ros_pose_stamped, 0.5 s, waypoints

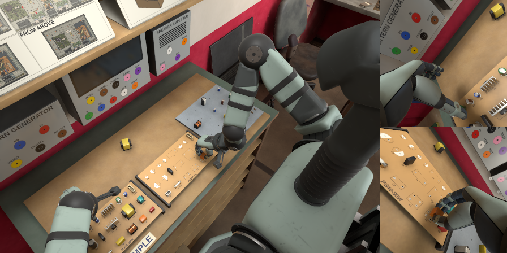R 394 -118 65, 2 0 -100, 100 4 2, 11, tips 12 28 104, 21 51 106, 5 53 105, -8 36 47. L 508 303 156, 0 0 -100, -100 0 0, 81, tips 13 10 103, 18 -89 104, 3 -89 105, -11 -90 102. Base. Camera 93 338 904, 40 -49 -78, -75 -66 3
right_pose: {position: {x: 0.3938, y: -0.1183, z: 0.0646}, orientation: {x: 0.694, y: 0.720, z: 0.008, w: 0.007}}
right_gripper: {position: 0.0114}
right_thumb: {thumb_x: 0.0123, thumb_y: 0.0281, thumb_z: 0.1041}
right_index: {index_x: 0.0206, index_y: 0.0515, index_z: 0.1056}
right_middle: {middle_x: 0.0050, middle_y: 0.0528, middle_z: 0.1049}
right_ring: {ring_x: -0.0083, ring_y: 0.0358, ring_z: 0.0471}
left_pose: {position: {x: 0.5078, y: 0.3027, z: 0.1560}, orientation: {x: 0.707, y: -0.707, z: -0.001, w: 0.000}}
left_gripper: {position: 0.0806}
left_thumb: {thumb_x: 0.0126, thumb_y: 0.0103, thumb_z: 0.1033}
left_index: {index_x: 0.0178, index_y: -0.0890, index_z: 0.1043}
left_middle: {middle_x: 0.0034, middle_y: -0.0895, middle_z: 0.1053}
left_ring: {ring_x: -0.0106, ring_y: -0.0901, ring_z: 0.1021}
base: {forward: 0.0000, left: 0.0000, turn_left: 0.000}

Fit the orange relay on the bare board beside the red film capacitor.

right_pose: {position: {x: 0.3944, y: -0.1170, z: 0.0609}, orientation: {x: 0.707, y: 0.707, z: 0.011, w: 0.008}}
right_gripper: {position: 0.0000}
right_thumb: {thumb_x: 0.0139, thumb_y: 0.0396, thumb_z: 0.1004}
right_index: {index_x: 0.0193, index_y: 0.0444, index_z: 0.1034}
right_middle: {middle_x: 0.0055, middle_y: 0.0479, middle_z: 0.1034}
right_ring: {ring_x: -0.0083, ring_y: 0.0354, ring_z: 0.0474}
left_pose: {position: {x: 0.5079, y: 0.3015, z: 0.1565}, orientation: {x: 0.707, y: -0.707, z: -0.001, w: 0.001}}
base: {forward: -0.0002, left: 0.0000, turn_left: 0.000}
